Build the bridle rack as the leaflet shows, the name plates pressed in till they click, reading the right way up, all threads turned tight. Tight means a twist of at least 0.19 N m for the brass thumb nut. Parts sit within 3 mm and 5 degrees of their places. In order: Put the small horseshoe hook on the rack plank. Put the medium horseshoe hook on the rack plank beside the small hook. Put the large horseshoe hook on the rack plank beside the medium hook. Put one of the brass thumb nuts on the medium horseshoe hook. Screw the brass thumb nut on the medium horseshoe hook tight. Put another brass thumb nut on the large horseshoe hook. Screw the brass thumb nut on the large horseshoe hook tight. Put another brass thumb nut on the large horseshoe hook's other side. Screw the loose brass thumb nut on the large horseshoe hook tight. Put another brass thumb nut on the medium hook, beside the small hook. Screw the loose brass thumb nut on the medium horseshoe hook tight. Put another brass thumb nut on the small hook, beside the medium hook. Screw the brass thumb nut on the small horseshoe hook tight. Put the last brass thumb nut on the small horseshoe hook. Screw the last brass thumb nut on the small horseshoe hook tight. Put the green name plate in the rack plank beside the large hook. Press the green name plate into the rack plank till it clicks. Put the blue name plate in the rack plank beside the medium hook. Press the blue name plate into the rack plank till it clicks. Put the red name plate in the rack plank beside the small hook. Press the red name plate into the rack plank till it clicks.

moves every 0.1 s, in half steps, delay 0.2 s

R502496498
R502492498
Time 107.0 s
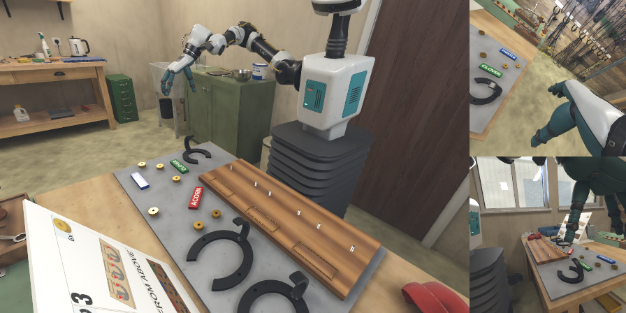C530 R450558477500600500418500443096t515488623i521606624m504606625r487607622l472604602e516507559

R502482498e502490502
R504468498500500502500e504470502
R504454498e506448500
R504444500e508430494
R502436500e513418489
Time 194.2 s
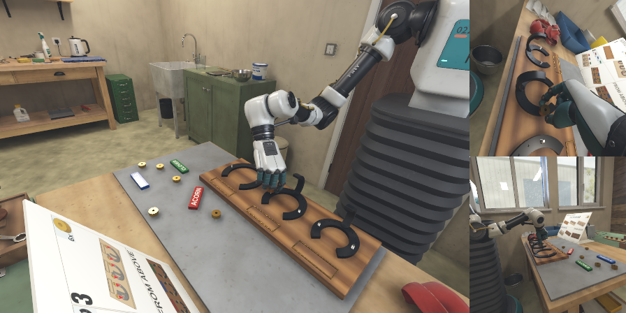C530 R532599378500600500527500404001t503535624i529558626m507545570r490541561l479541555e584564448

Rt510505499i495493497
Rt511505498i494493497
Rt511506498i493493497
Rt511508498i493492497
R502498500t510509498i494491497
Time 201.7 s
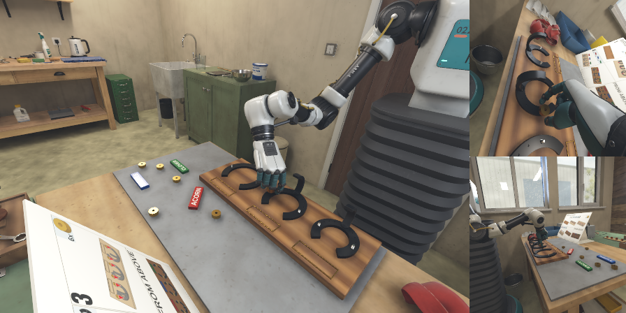C530 R532599378500600500527500404008t501530625i530562626m507545570r490541561l479541555e584565448

Rt509506500i495491498
Ri495492497
R502498500t509505499i494492497
Rt510505498i493493496
Rt511505498i493492497
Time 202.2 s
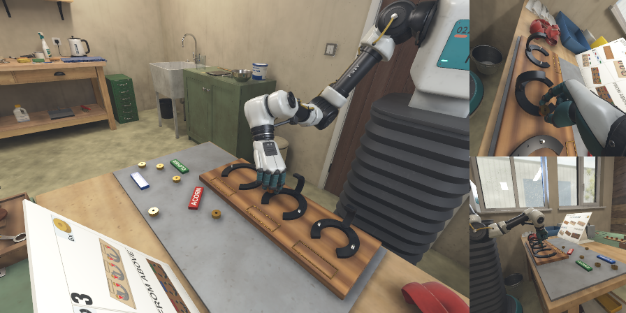C530 R532599377500600500528500404002t503535625i528559626m507545570r490541561l479541555e584564448

Rt512506498i494492497
Rt512507498i495491497
Ri496490497
Rt509510497i497490497
Rt505499500i497501500
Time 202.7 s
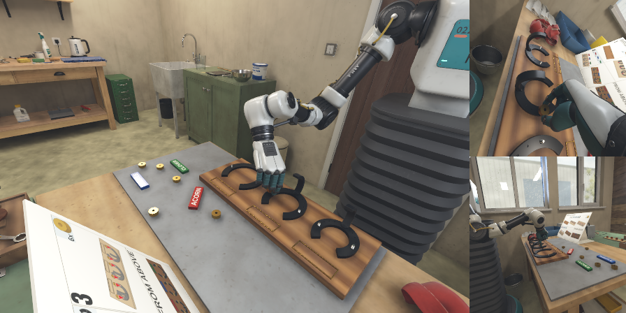C530 R532599377500600500528500404008t511530625i519562626m507545570r490541561l479541555e584564447

Rt504496500i498504500
Rt503495500i500504500
Rt497497500i504503500
Rt490501500i510499500
Rt485505500i514495500
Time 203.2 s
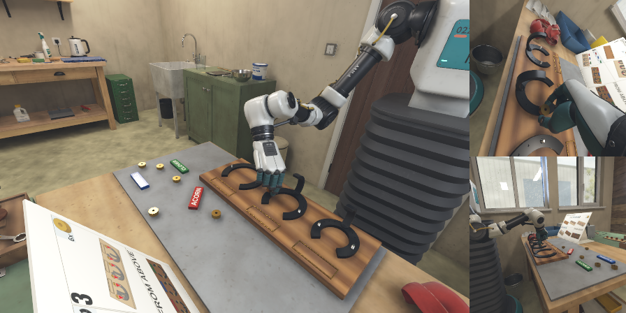C530 R532599378500600500528500404014t516526625i515566626m507545570r490541561l479541555e584565448

Rt487507499i513493499
Rt494508500i505492499
Rt502509499i498491498
Rt508511499i494490498
Rt509507500
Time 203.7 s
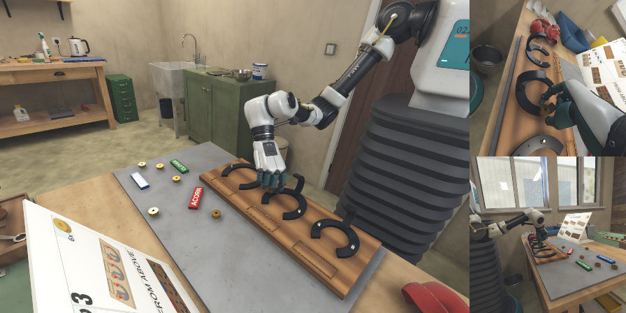C530 R532599378500600500527500404004t500533624i531559626m507545570r490541561l479541555e585565448

Rt509505500i495492498
Rt509505499i495493497
Rt509505499i494493497
Rt510506498i493493497
Rt510507498i493492497
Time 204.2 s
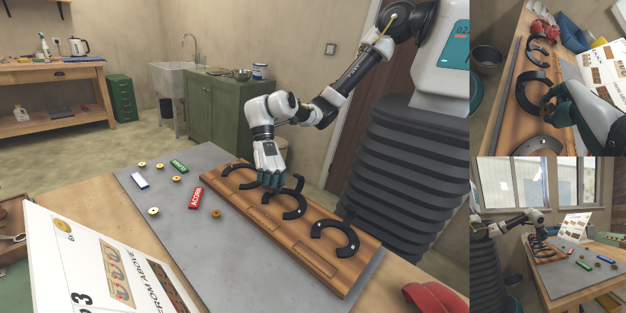C530 R532599378500600500528500404003t505534625i528559626m507545570r490541561l479541555e584565448

Rt510508497i493492496
Rt510509497i495491497
Ri497490497
Rt504500500i498500500
Rt502497500i498502500
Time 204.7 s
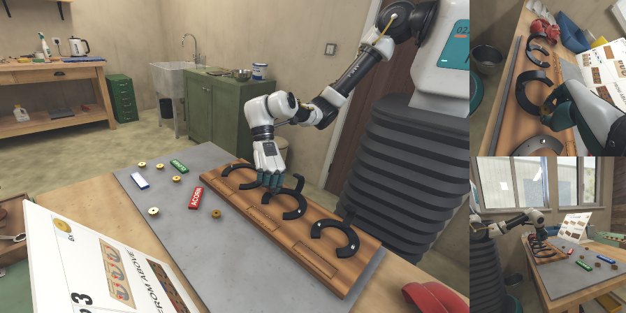C530 R532599378500600500528500404009t514530625i517563626m507545570r490541561l479541555e585565448

Rt502496500i499504500
Rt499497499i502503499
Rt492499500i507501500
Rt486503500i513497500
Rt485507500i514494500
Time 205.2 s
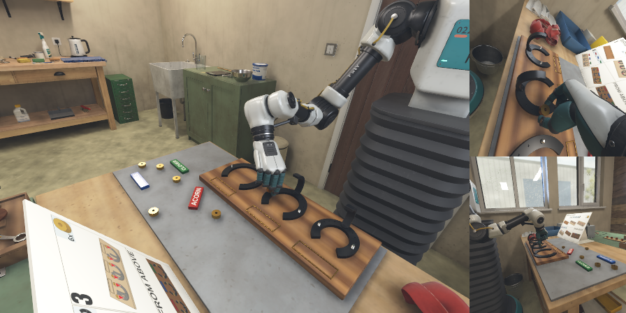C530 R532599378500600500528500404015t516525624i516566626m507545570r490541561l479541555e585565448

Rt491508499i509493499
Rt500509499i501492499
Rt506510499i495490498
Rt508510499i493489497
Rt508505500i495493498
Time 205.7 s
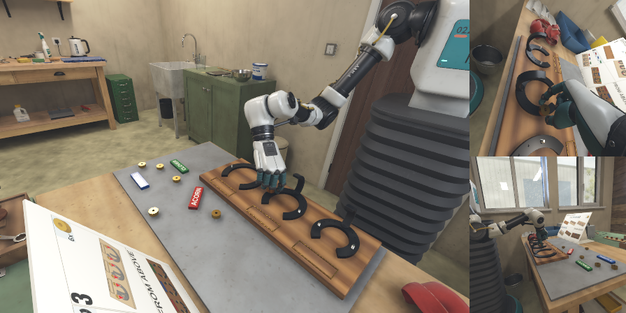C530 R532599378500600500527500404002t502535624i530558625m507545570r490541561l479541555e585565448

Rt508505500i495493498
Rt509505499i495494497
Rt510505498i494493497
Rt511506498i494493497
Rt511507498i493492497
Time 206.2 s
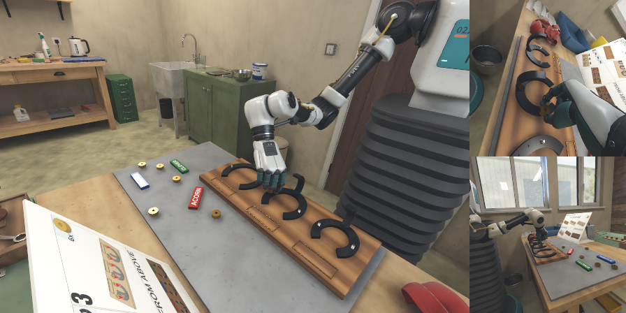C530 R532599378500600500528500404003t505534625i526559626m507545570r490541561l479541555e585565448

Rt511508498i494492497
Rt510510497i495491497
R502498500
Rt503499499i498501500
Rt502496500i499504500
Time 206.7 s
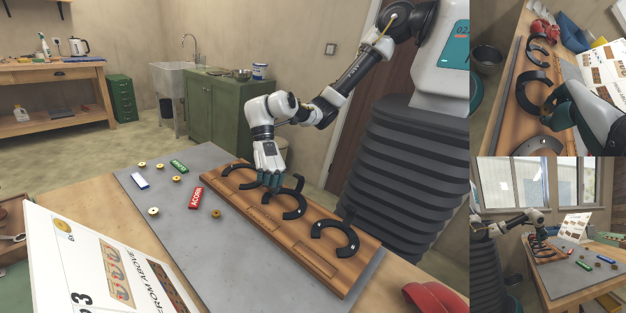C530 R532599378500600500528500404010t514529625i516562626m507545570r490541561l479541555e585565448

Rt500496500i500504500
Rt495498500i505503500
Rt488502500i511499500
Rt485506500i514495500
Rt488508500i511492500
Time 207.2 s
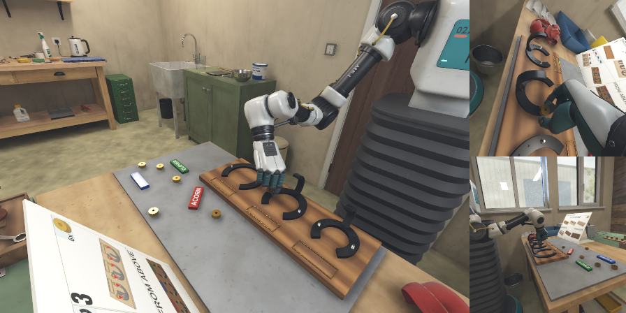C530 R532599378500600500527500404016t513525625i518567626m507545570r490541561l479541555e585565448

Rt496509499i504492499
Rt504510499i497490498
Rt508510499i494490497
Rt509506500
Ri495492498
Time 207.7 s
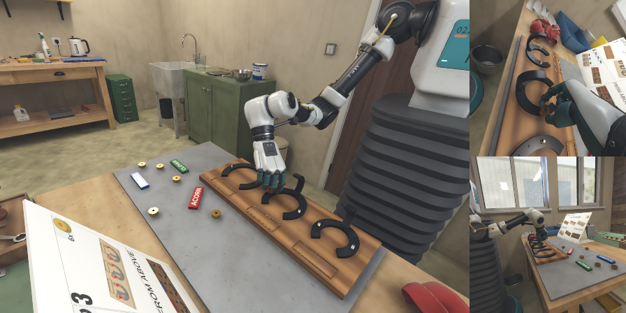C530 R532599378500600500527500404001t501535624i530558626m507545570r490541561l479541555e585565448

Rt509505499i495493497
Rt510505498i494493497
Rt511506498i493493497
Rt512507498i493492497
Rt512508498i494491497
Ri495491496
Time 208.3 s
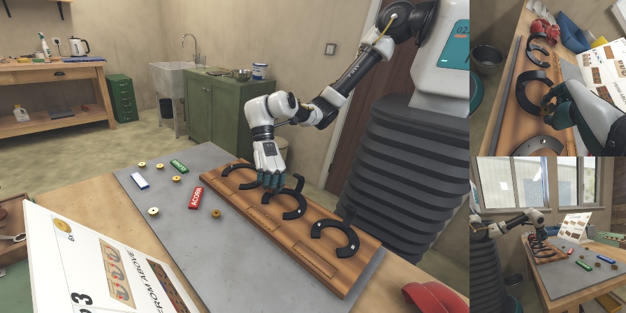C530 R532599378500600500528500404005t506532624i524561626m507545570r490541561l479541555e585565448

Rt509510497i497490497
Rt505500500i498500500
Rt504497500i499503500
Rt502496500i499504500
Rt498497499i502503499
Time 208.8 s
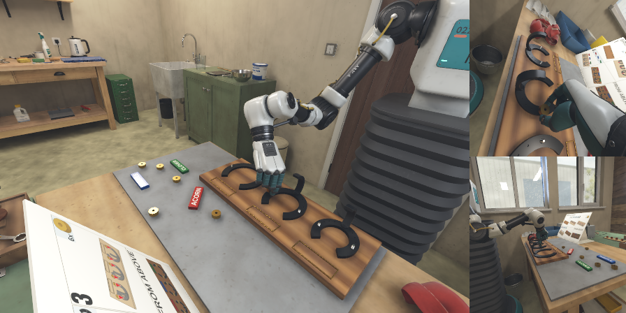C530 R532599378500600500528500404010t515529625i515563626m507545570r490541561l479541555e584565448

Rt491500500i509500500
Rt486504500i514496500
Rt486507500i514493500
Rt492508499i507492499
Rt501509499i499491498
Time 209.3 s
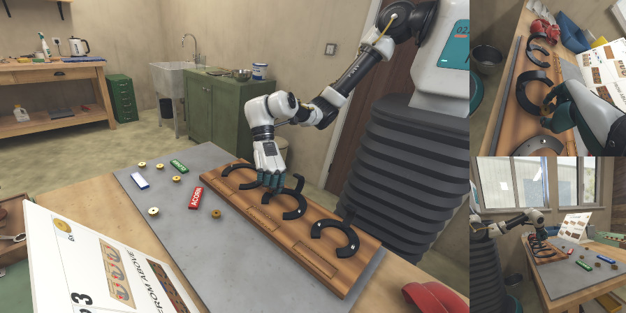C530 R532599378500600500527500404014t508526625i524566626m507545570r490541561l479541555e585565448

Rt507510499i494490498
Rt508510499i493490498
Rt509505500i495492498
Ri495492497
Rt510505499i495493497
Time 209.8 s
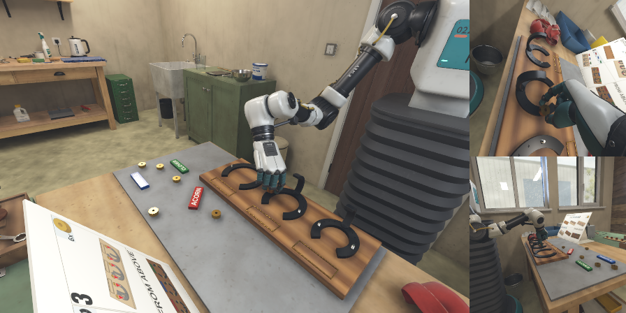C530 R533599378500600500528500404001t502535624i528558626m507545570r490541561l479541555e585565448

Rt510506498i494493497
Rt510507498i493492497
Rt510508497i493491496
Rt510509497
Ri497490497
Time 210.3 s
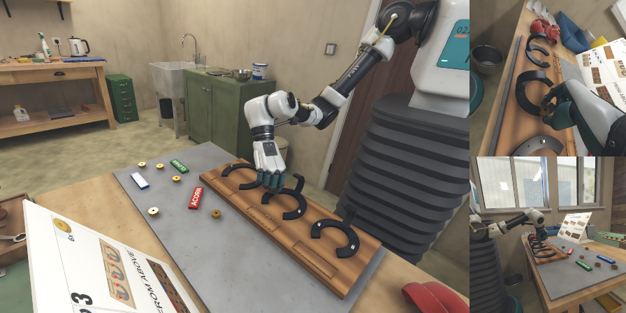C530 R532599378500600500528500404006t507532625i524561627m507545570r490541561l479541555e584565448

Rt507510497
Rt503498500i498502500
Rt502495500i498504500
Rt499496500i500504500
Rt493498500i506502500
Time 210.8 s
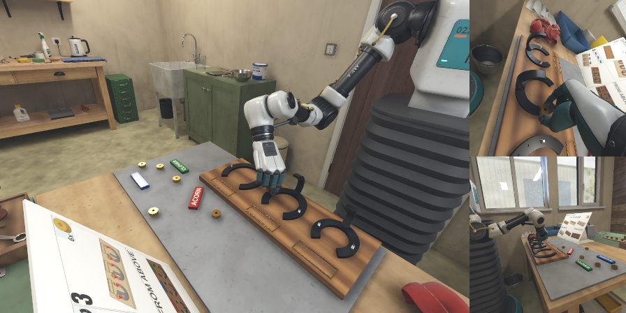C530 R532599378500600500528500404010t516529625i516563626m507545570r490541561l479541555e584565448

Rt487503500i512498500
Rt485507500i514494500
Rt490508499i510492499
Rt498509500i503492499
Rt505510499i496490498
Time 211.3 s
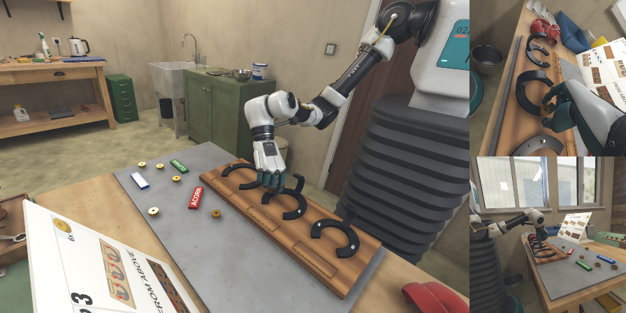C530 R532599378500600500527500404012t505528625i527564626m507545570r490541561l479541555e585565448

Rt508510499i493490497
Rt508505500i494492498
Rt508504500i495493498
Rt509505499i495493497
Rt510505498i495493497
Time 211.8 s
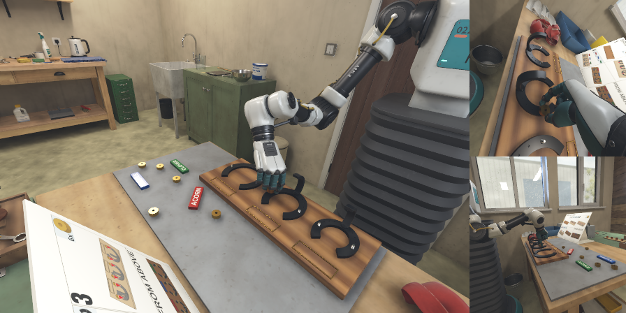C530 R533599378500600500528500404001t503536625i528558626m507545570r490541561l479541555e585565448

Rt511506498i494493497
Rt511507498i494493497
Rt511508497i494492496
Rt510509497i495491497
hold
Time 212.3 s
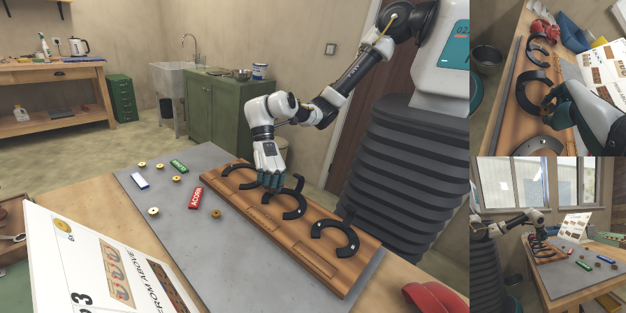C530 R532599378500600500528500404007t509531625i522561626m507545570r490541561l479541555e585565448

Rt504500500i498501500
Rt502497500i498504500
Rt501496500i499504500
Rt496497500i503503500
Rt489501500i510499500
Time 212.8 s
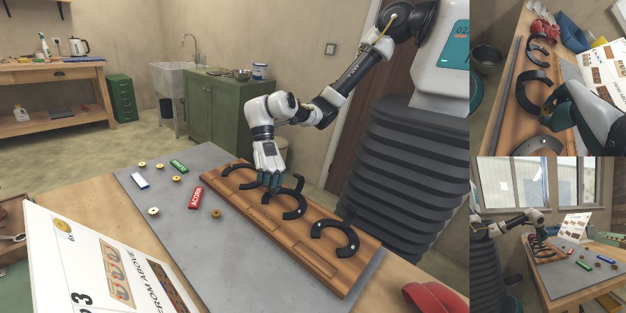C530 R532599378500600500528500404012t516528625i515564626m507545570r490541561l479541555e585565448

Rt485505500i514495500
Rt487508499i513493499
R502498500t495508499i506492499
Rt502509499i498491498
Rt508510499i494490498
